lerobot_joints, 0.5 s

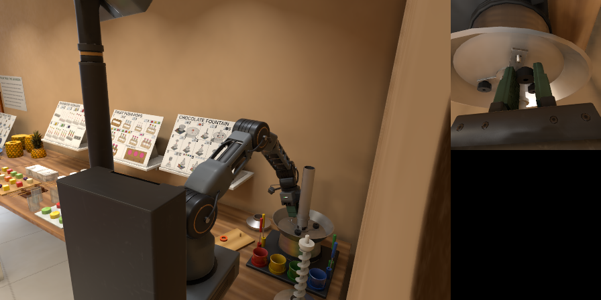R joints 13 52 79 -24 50 102, 584 -181 158, -4 -30 -95, 99 -16 1, 23. Torso joints 580. Base. Camera -481 -359 727, 86 42 -28, 44 -90 4
{"j1.pos": 13.1, "j2.pos": 51.8, "j3.pos": 79.2, "j4.pos": -23.6, "j5.pos": 49.7, "j6.pos": 101.5, "grip.pos": 24, "t1.pos": 580.4, "forward.pos": 0.0, "left.pos": 0.0, "turn_left.pos": 0.0}

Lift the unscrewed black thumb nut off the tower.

{"j1.pos": 17.0, "j2.pos": 65.1, "j3.pos": 56.0, "j4.pos": -18.2, "j5.pos": 66.2, "j6.pos": 119.0, "grip.pos": 17, "t1.pos": 580.3, "forward.pos": -0.1, "left.pos": 0.0, "turn_left.pos": 0.0}
